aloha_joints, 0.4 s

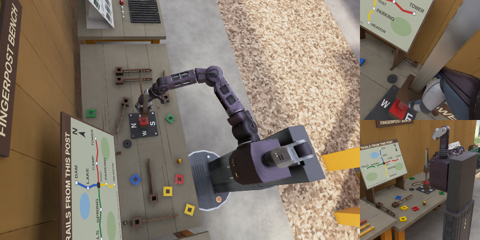R joints 107 78 -126 83 113 -35 -2, 503 -425 233, -1 26 -97, 100 -2 -1, 43, tips 13 12 105, 20 68 105, 6 68 105, -8 36 47, -18 36 43. Torso joints 662. Base. Camera 609 38 1303, -26 -32 -91, -96 19 20
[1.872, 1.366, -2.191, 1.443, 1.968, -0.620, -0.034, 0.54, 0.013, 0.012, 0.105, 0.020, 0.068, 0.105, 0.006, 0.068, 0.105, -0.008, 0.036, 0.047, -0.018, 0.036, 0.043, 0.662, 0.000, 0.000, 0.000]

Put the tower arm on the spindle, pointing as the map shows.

[1.546, 1.278, -2.116, 1.326, 2.204, -0.408, -0.275, 0.35, 0.019, 0.059, 0.084, 0.018, 0.042, 0.098, 0.005, 0.043, 0.097, -0.009, 0.035, 0.047, -0.018, 0.036, 0.043, 0.662, 0.000, 0.000, 0.000]
